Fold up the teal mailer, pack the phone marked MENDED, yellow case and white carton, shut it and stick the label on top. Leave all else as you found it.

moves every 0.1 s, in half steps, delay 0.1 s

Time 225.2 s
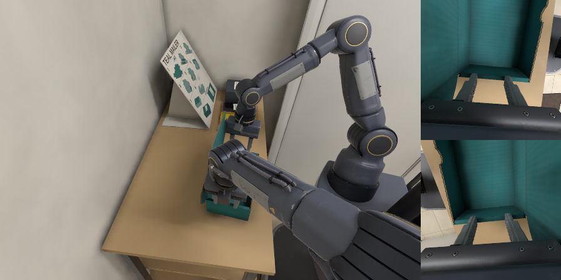C543 R528644394497599489405501530050e598549416 L511644338503599510597499475048e546556270

R530470562502536500500 L502520498
R531486592502548500509
R533502612500554498500
R531508614500554498505
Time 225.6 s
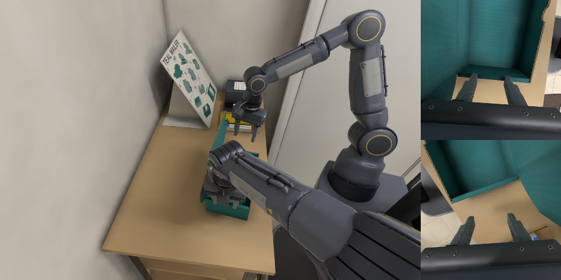C543 R535640412495599491419501559059e607546419 L511644338503599511597500475048e546556270

R531510616502554500500
R532510618504554499504
R533508614502554500500
R533508616502556498505
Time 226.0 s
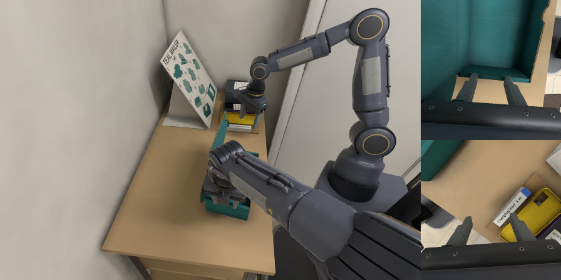C543 R542642437493600495450501587068e612547422 L511644338503599511597500475048e546556269

R531508614502554498500
R531510616502554500504
R533512614502554500500
R528514609502550500500
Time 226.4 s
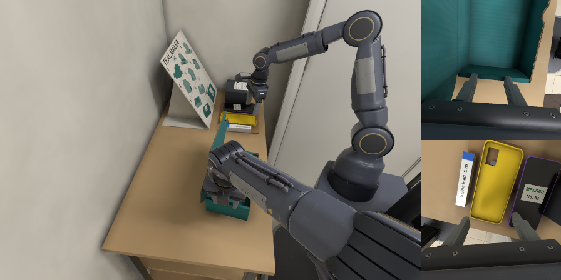C543 R548645462492600498489501599077e611549427 L511644338503599511597500475048e546556269

R513530591502534500500
R498544567502518500500
R494532536
R498512511
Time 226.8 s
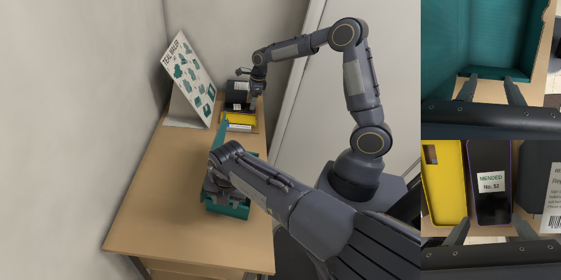C543 R550652477493600500506500600077e607554432 L511644338503599511597500475048e546556269

hold
R499498496
hold
hold
R500498498
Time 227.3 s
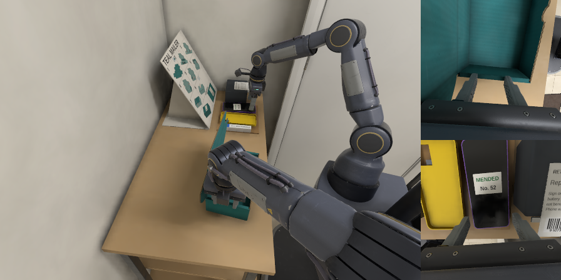C543 R549652478493600500506500600077e606555433 L511644338503599511597500475048e546556269

R498496498
hold
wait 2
R502502498500502500503
R502506498
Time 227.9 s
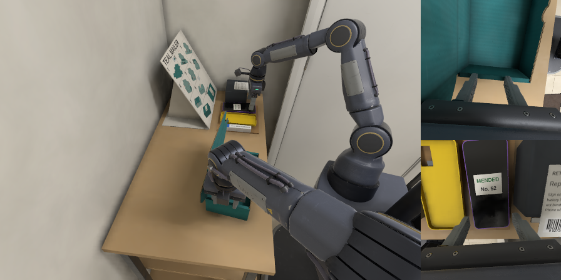C543 R549652477493600500506500600077e606555433 L511644338503599511597500475048e546556269

R500508500
R502510500
R502510500
R502510498500500498500
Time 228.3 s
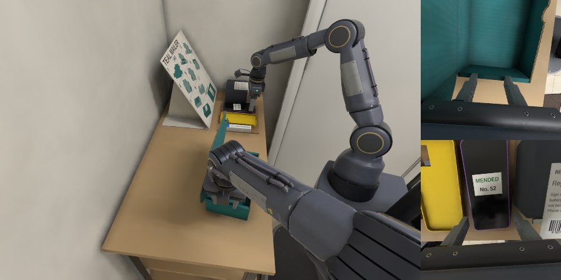C543 R549653477493600500506500600080e605556433 L511644338503599511597500475048e546556269

R500508498
R500508500
R500508500
R500510498
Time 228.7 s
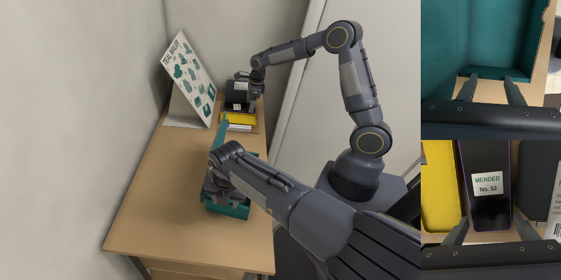C543 R549656477494600500506500600080e604557434 L511644338503599511597500475048e546556269

R502510498
R502510500
hold
R500502498
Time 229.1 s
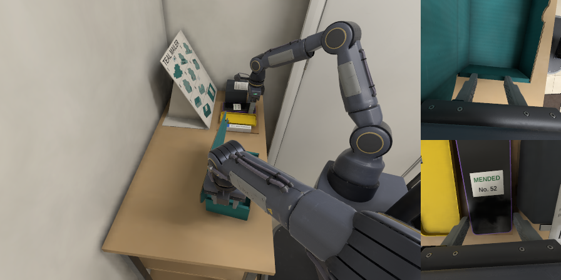C543 R549658477494600500506500600080e604558434 L511644338503599511597500475048e546556269

R500500498500500500460
R500500498500500500460
R500498500500500500460
R502498500500500500460
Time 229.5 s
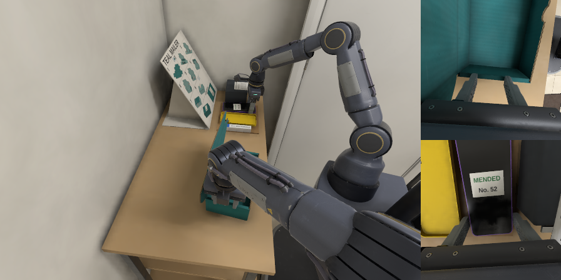C543 R549658477494600500506500600075e603558434 L511644338503599511597500475048e546556269

R502498500500500500490
R502498498500500500490
R500498498500500500490
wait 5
R502486500
R506472499
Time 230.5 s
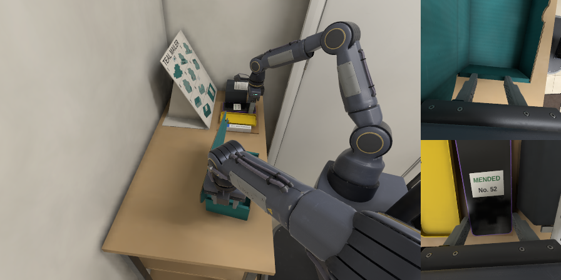C543 R549658477494600500506500600074e604558434 L511644338503599511597500475048e546556269

R508462497
R509462494
R507476495
R504490497
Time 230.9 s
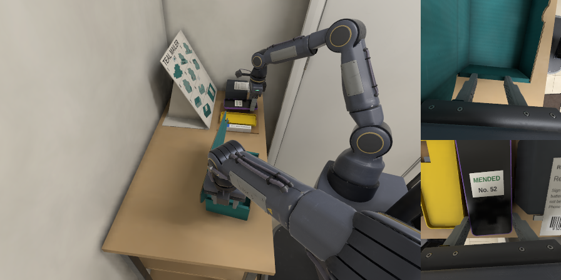C543 R551651477494600500506500600074e607555432 L511644338503599511597500475048e546556270

hold
R500498500
R501496492500496502500
R504484453500478502500
R506470411502458502500
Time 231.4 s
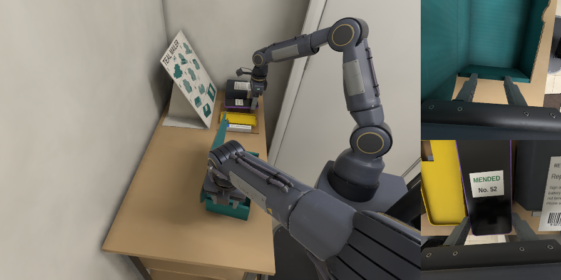C543 R551651476494600500505500600074e607554432 L511644338503599511597500475048e546556269

R507464393502450500500
R506466389500448500500
R500470388498446500500
R494474387498444500500
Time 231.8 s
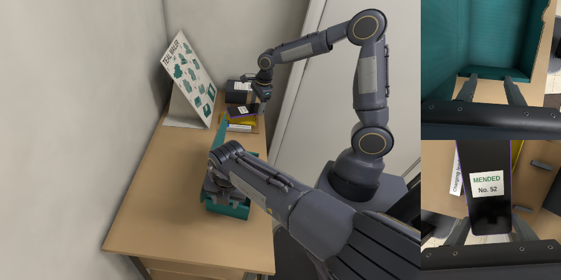C543 R553644452493600498466499594074e618545423 L511644338503599511597500475048e546556270

R486480391500444500500
R480482390500444500500
R468486392498446500500
R459488396498450500500
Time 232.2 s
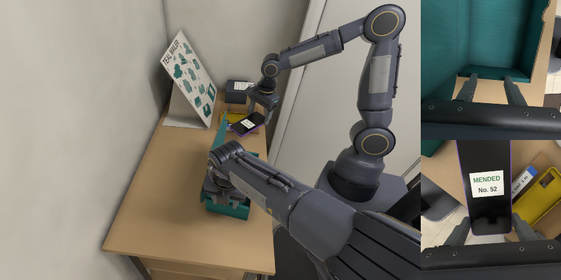C543 R549640429495600496430499572074e619543419 L511644338503599511597500475048e546556270

R451492399500454500500
R447496402500456500500
R448498406498464500500
R451500409498472500500
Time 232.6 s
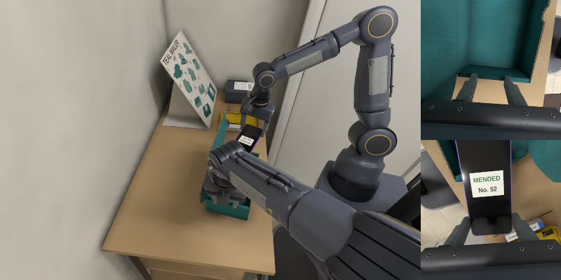C543 R539639407497600495410500544074e608545417 L511644338503599511597500475048e546556270

R455502409498478502500
R462506413498486502500
R466506417498490500500
R467506421500492500500
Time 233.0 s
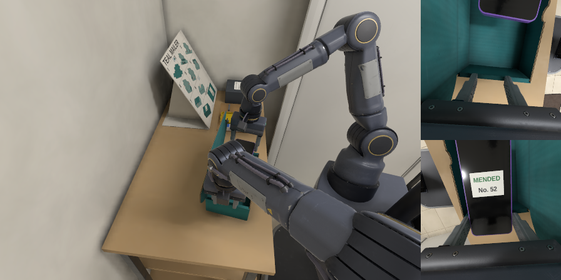C543 R530639390498600494405500531074e599547414 L511644338503599511597500475048e546556270

R481504453
R495500483
R500498500
R500498502498500500500
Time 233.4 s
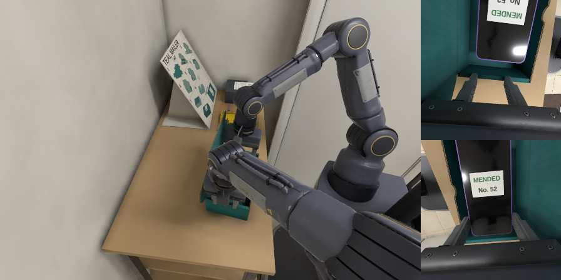C543 R526641379498600494404500528074e592549409 L511644338503599511597500475048e546556270

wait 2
R502498500
hold
R502498502
R502500502
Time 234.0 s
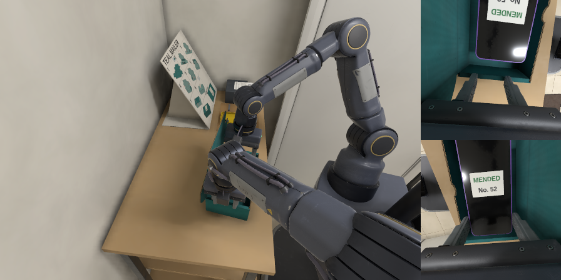C543 R526641379498600494404500528074e592549410 L511644338503599511597500475048e546556270

hold
hold
hold
R500526498
R497552494
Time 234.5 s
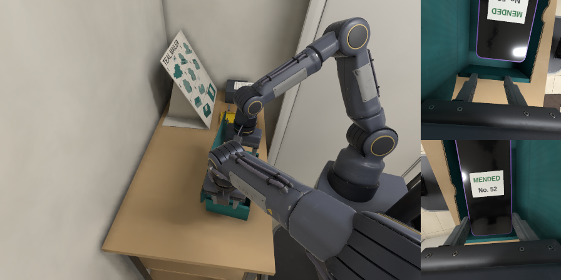C543 R526641379498600494404500528074e592550410 L511644338503599511597500475048e546556270

R497564494
R499560496
R500552500
R502542500
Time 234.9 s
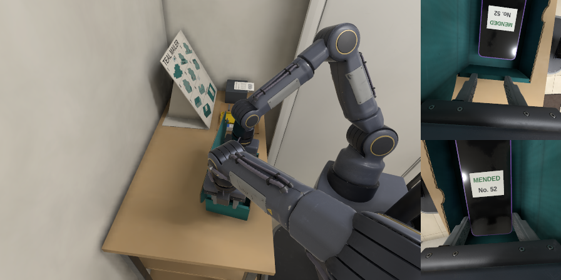C543 R525653379498600494404500528074e586553409 L511644338503599511597500475048e546556270

R502528500
R500520500
hold
R502502500500500500510
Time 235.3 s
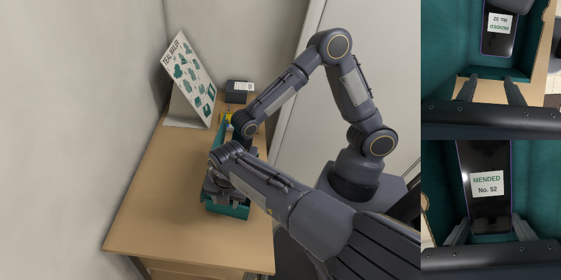C543 R525661379498600494404500528074e583555409 L511644338503599511597500475048e546556270

R502500500500500500508
hold
hold
hold
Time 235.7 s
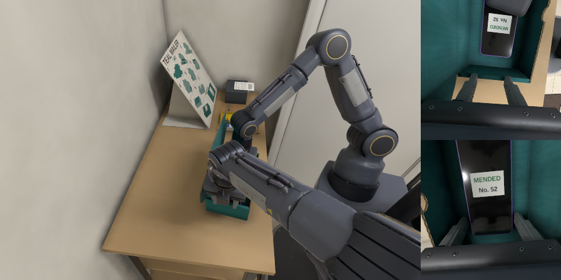C543 R525661379498600494404500528084e583556409 L511644338503599511597500475048e546556270

hold
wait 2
R500472500
R500440500
R502416502
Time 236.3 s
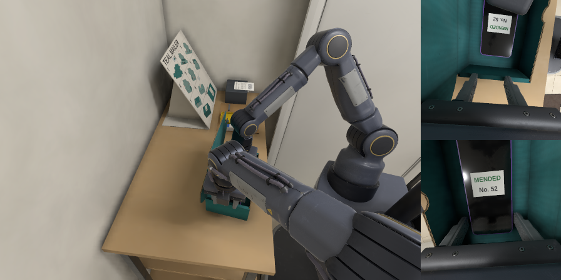C543 R525657379498600494404500528082e586553409 L511644338503599511597500475048e546556270

R504410511500506500500
R510426535502520500500
R519452562504536497500
R529472590504552497500
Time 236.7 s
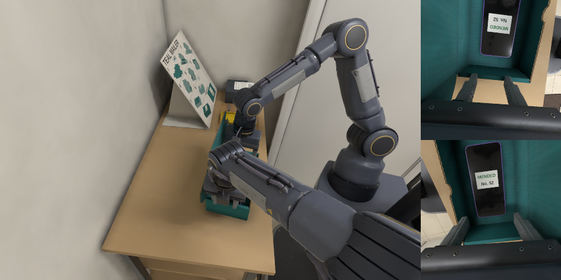C543 R527641384498600495407500538082e596548411 L511644338503599511597500475048e546556270

R534490606505562495503
R531498614505566495500
R526502617504566497500
R517508615504564497500
